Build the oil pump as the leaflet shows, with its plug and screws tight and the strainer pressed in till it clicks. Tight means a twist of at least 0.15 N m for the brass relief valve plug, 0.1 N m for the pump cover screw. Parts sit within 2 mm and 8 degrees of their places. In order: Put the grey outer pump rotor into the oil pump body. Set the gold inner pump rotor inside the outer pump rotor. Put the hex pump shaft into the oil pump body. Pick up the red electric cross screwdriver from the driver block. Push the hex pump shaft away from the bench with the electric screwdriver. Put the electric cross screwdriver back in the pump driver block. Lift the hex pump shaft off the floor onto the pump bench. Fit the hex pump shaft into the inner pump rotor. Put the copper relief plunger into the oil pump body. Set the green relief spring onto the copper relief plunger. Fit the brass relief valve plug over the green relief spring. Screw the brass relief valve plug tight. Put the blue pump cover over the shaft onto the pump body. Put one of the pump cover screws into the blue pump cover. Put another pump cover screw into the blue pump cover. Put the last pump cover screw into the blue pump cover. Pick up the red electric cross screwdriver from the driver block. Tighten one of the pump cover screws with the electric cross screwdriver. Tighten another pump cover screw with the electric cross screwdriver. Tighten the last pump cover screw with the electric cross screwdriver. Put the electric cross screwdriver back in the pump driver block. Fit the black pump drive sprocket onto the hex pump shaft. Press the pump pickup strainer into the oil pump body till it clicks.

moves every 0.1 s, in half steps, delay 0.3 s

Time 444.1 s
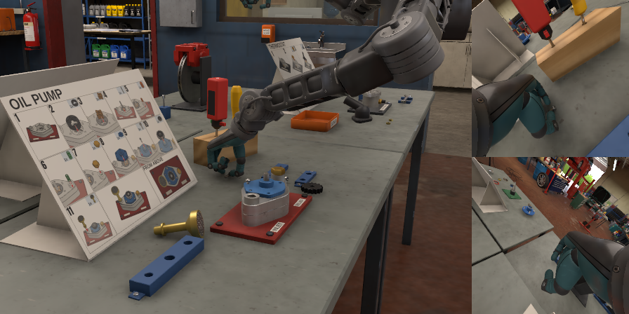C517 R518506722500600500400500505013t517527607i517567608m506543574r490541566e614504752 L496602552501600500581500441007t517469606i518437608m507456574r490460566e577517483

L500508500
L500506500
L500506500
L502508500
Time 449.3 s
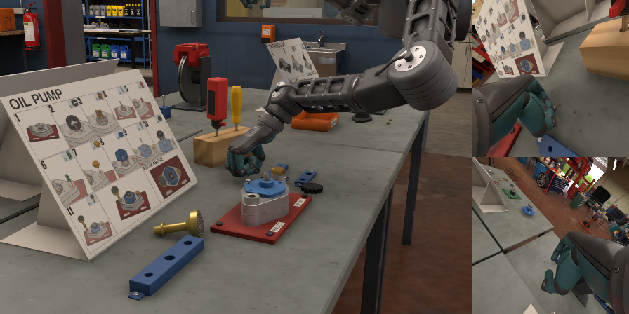C517 R518506722500600500400500505013t517527607i517567608m506543574r490541566e614504752 L507601546500600500592500540000t517463606i519449608m507456568r490459561e587530487

L500506500
L500506500
L500506500
L500508500
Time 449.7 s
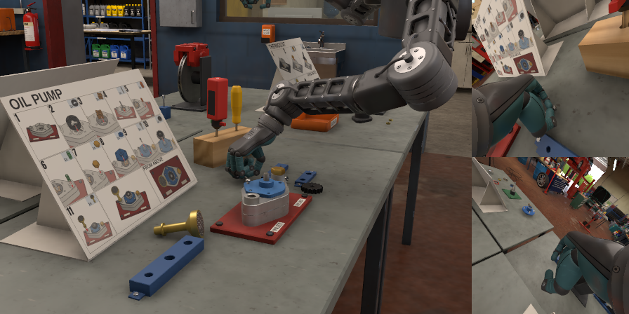C517 R518506722500600500400500505013t517527607i517567608m506543574r490541566e614504752 L506603546500600500592500540000t517463606i519449608m507456568r490459561e587530488

L500498500
hold
hold
hold
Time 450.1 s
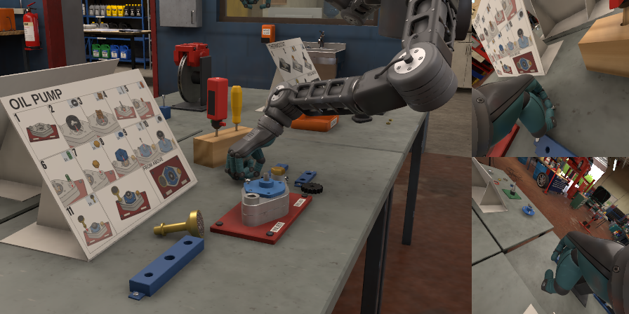C517 R518506722500600500400500505013t517527607i517567608m506543574r490541566e614504752 L506603546500600500592500540000t517463606i519449608m507456568r490459561e587531488

hold
hold
hold
Lt501498500
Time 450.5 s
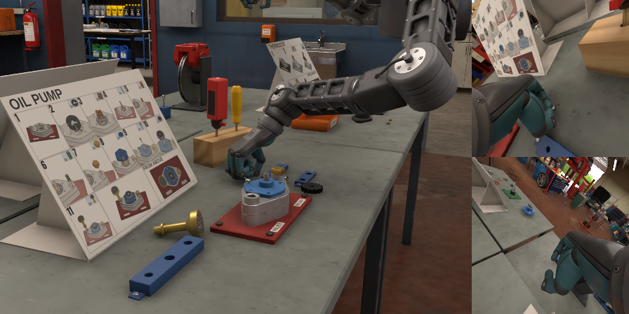C517 R518506722500600500400500505013t517527607i517567608m506543574r490541566e614504752 L506603546500600500592500540000t517463606i519449608m507456568r490459561e587531488

L502498500t500499500i500501499
Lt500501500i500499500
L500500500t500504500i500497500
Lt500506501i499494500
Lt500507502i498489500m500500502r500501502
